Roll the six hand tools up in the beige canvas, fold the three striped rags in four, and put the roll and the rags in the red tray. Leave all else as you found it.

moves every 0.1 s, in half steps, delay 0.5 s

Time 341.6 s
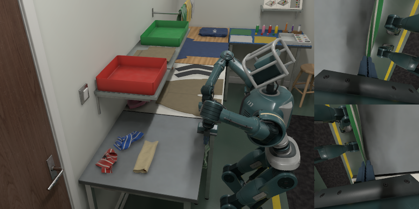C531 R571765644508599492402509519002e607681705 L561766587497600506596505474002e553670522

R450502510e484500486 L450500510
R448498512 L450500510500500502500
R448498512502498502500 L448500510
R450500512502498504500 L448500510
R450500512500500504500 L450500510
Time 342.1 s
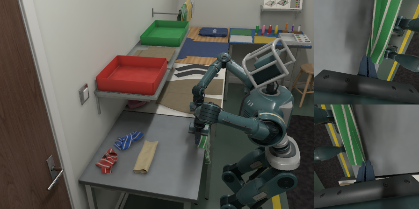C531 R557767647507599493402508519002e602683702 L549768590496600507596505474002e551673522

R448500512 L450500510502500502500
R448502512500500502500 L450500510
R450500510502500504500 L450500510
R450500512 L450500510e494514519
R450500512500500504500 L450500512500502502500e495510522
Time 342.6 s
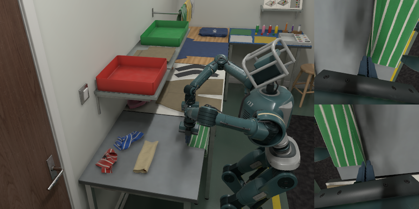C531 R544767651505600493402506519002e597685698 L535768593496600507596506474002e549678524

R450500510 L450502510
R450500512 L450500510500500502500
R448500512502500504500 L450500510
R448500512 L450500510502500502500
R454500511 L455500509
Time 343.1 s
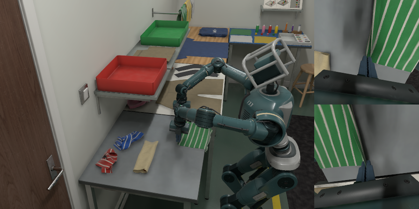C531 R530767654503600493402504519002e591688693 L521768596495600508596507474002e547682527

R461500510500500502500 L459500507
R469500506 L469500506
R477500505502500502500 L477500505
R488500503
hold
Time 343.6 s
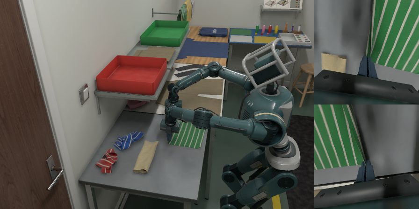C531 R516767657500600493402502519002e585692686 L508768600494599509596508474002e546687533

hold
hold
R502494500500500504500 L500494500
R506486499499500506500 L504486498
R513478495501500506500 L510478499498500498500
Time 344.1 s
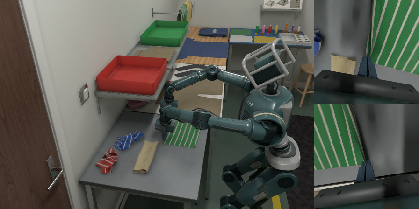C531 R510767658499600493402501519002e581695681 L501768601494599509596508474002e545691537

R515474494503502508500e522468521 L512474499498500496500
R517472494503502510500e526464523 L514472498499500494500
R521470492501502512500e527464525 L519470496499500494500
R527476489501502512500 L523476495497500494500
R533484490501502510500 L525482495497502492500
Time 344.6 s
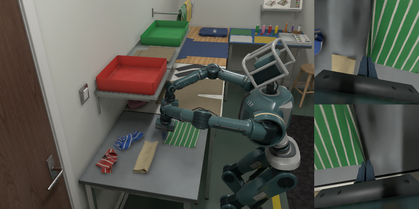C531 R511765658496600493402498519002e582694683 L502766601494599509596508474002e545690536

R535486490501504508500 L527488493497502492500
R535488490501504508500 L529490491497502492500
R538490488503504508500 L531490490497500492500
R538490488501504508500 L529490491497500492500
R535492490501502510500 L529490491497502492500
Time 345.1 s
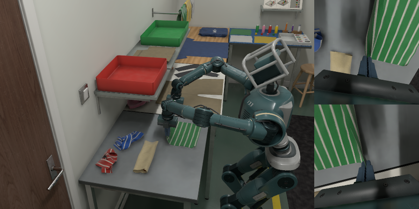C531 R517758656486599496403487521002e589685689 L507759600499600506596502474002e546686535

R537494490501502510500 L529494491497502492500e503490492
R538498488501502508500 L529500491495500491500e502492498
R538502488501502508500 L529504489495500491500e502494496
R537506490501502508500 L531506492495502491500
R537508490503502508500e516502514 L529506491495502489500
